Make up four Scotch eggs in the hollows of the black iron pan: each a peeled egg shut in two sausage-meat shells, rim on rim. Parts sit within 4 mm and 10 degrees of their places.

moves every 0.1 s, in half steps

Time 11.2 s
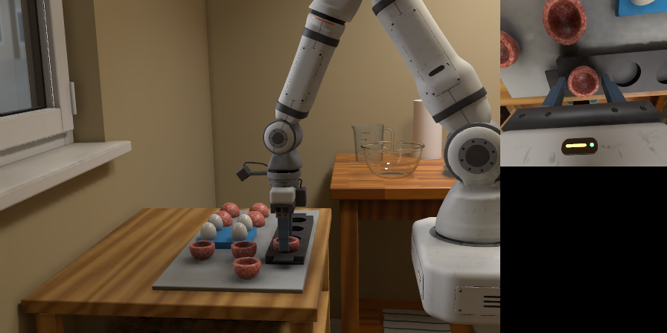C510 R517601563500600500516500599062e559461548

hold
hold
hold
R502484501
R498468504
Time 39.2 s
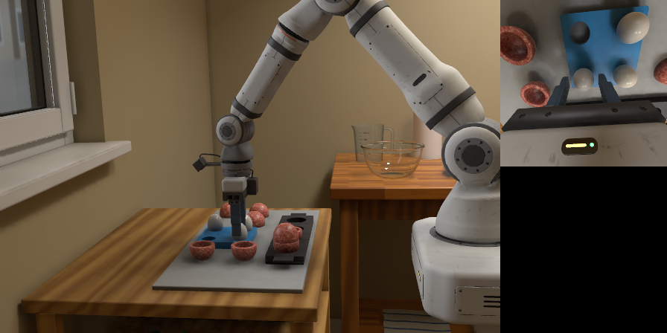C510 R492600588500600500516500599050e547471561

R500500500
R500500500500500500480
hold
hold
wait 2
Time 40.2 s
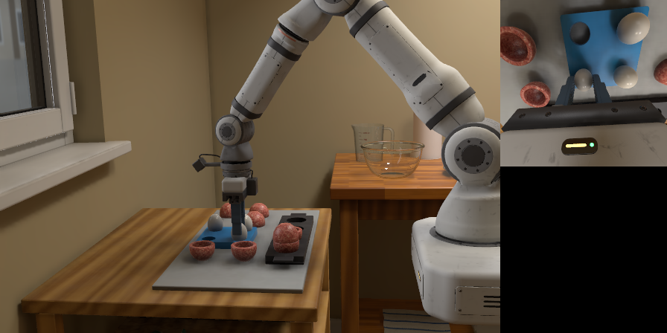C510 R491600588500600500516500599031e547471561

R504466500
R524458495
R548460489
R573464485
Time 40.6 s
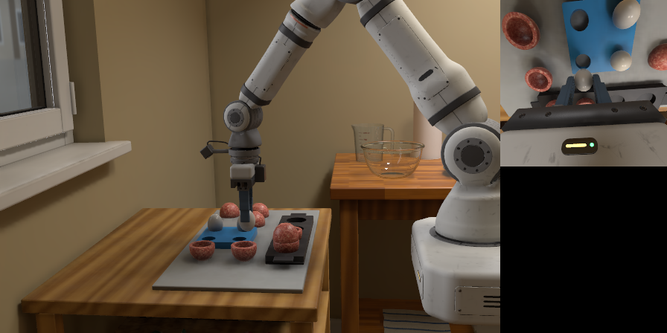C510 R498592587500600500516500599031e554466558

R589472483
R592482481
R583488482
R562496486
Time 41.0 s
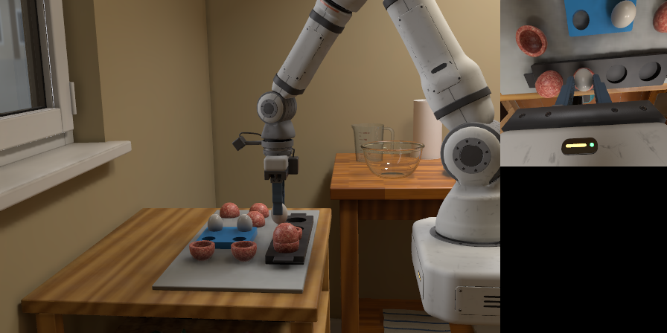C510 R516588583500600500516500599031e567458554

R542502491
R520502498
R507500499
hold
hold
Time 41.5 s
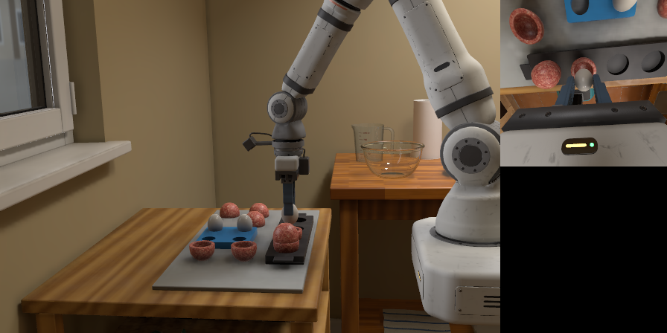C510 R520589582500600500516500599031e570457553

R500518500
R498534499
R498540499
R498532499
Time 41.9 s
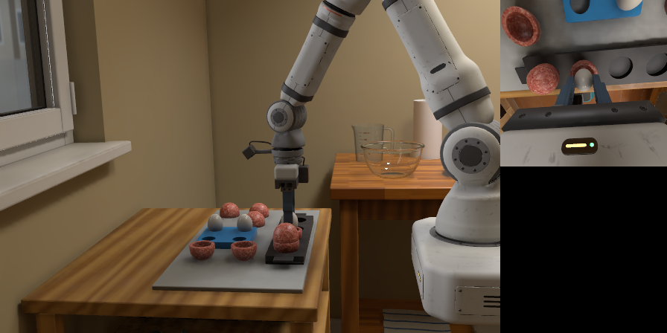C510 R520594582500600500516500599031e566459555

R500524500
R500516500
hold
R502504501500500500515
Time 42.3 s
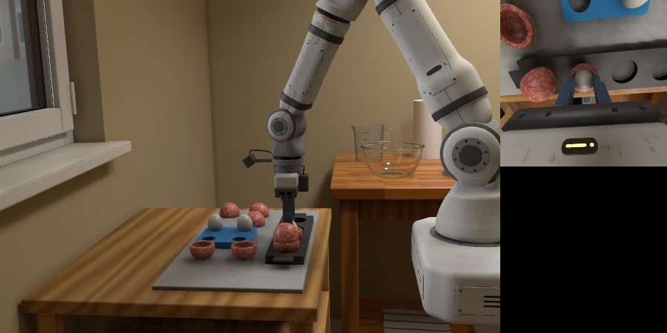C510 R520598582500600500516500599031e563460557

hold
hold
R500500500
hold
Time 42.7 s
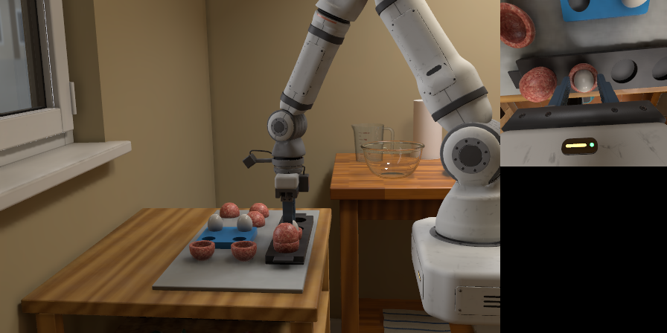C510 R520598582500600500516500599046e563461557

hold
hold
hold
R500478500
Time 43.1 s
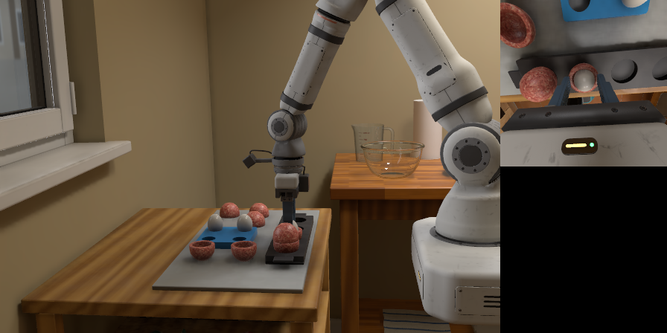C510 R520598582500600500516500599046e563461557

R500458500500500500522
R498450506
R493456517
R478470543
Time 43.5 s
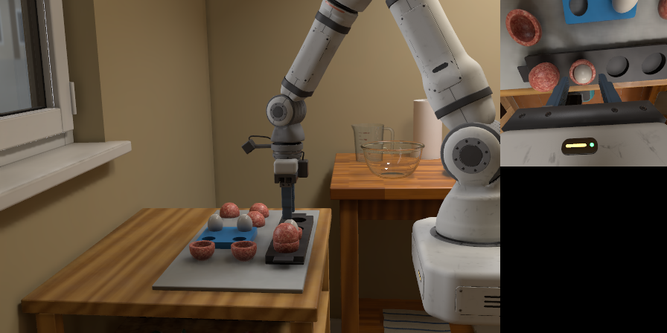C510 R519589584500600500516500599055e569457554

R466482568
R457492588
R454496596
R453498598
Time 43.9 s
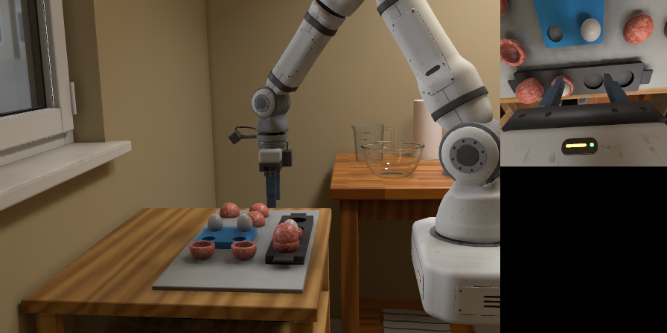C510 R511587600500600499516501599068e564462562

R453502598
R453504598
R452504597
R452506595
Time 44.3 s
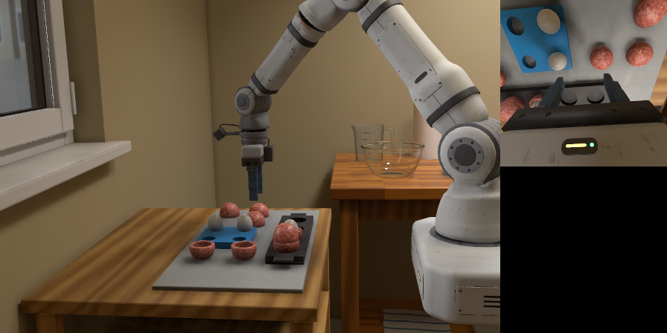C510 R501587621500600499516501599068e556471573

R454510596
R454512596
R454514596
R455516589502500501500
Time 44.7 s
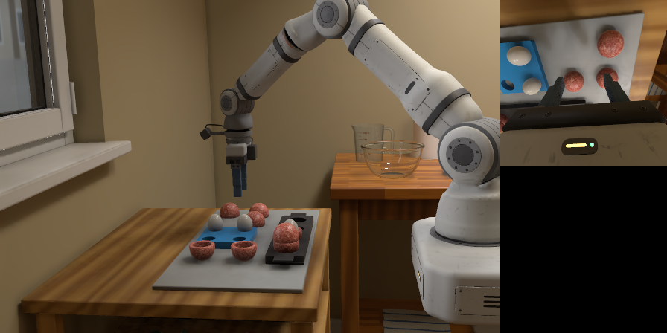C510 R491590641500600499516501599068e549484585

R461520579
R471520560
R481516540
R491508518
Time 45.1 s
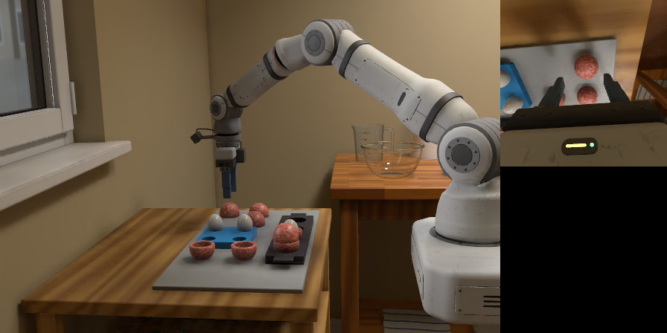C510 R484594654500600500516500599068e544497593

hold
R500500500
hold
R500502500
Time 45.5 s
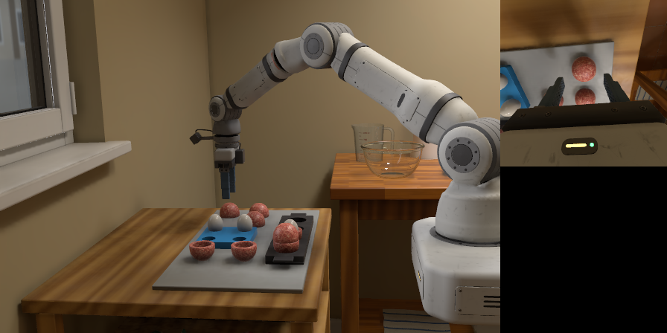C510 R484594655500600500516500599068e544498594

R500518500
R500538500
R499550502
R500546500
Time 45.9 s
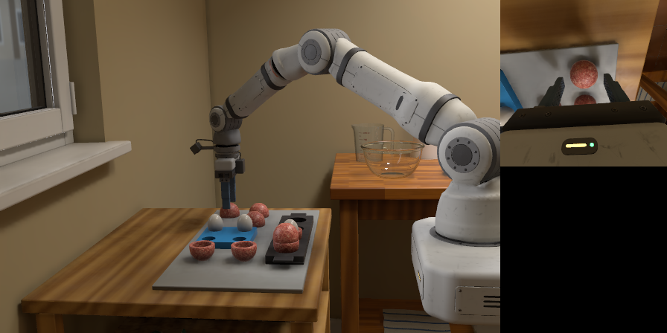C510 R484602655500600500516500599068e543501595

R500534500
R500526500
R500516500
R500508500
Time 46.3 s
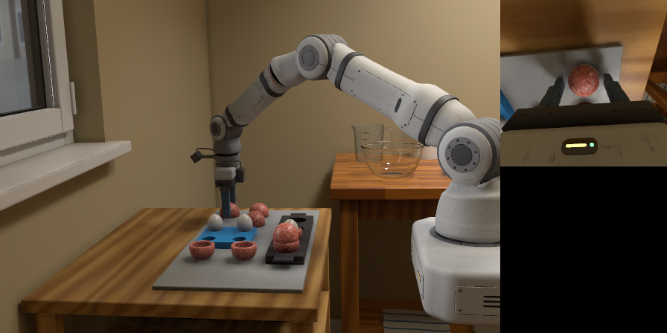C510 R484607655500600500516500599068e541504596

hold
hold
R500500500500500500483
hold
hold
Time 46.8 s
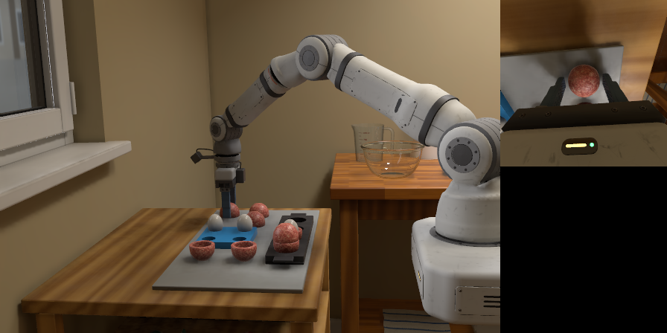C510 R484607655500600500516500599060e541504596

hold
hold
hold
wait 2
R503480499
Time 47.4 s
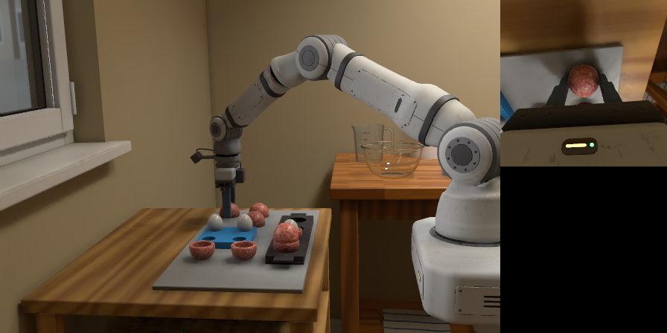C510 R484607655500600500516500599052e541504596

R505462493
R514452471
R528456442500498500500
R540460419500496500500
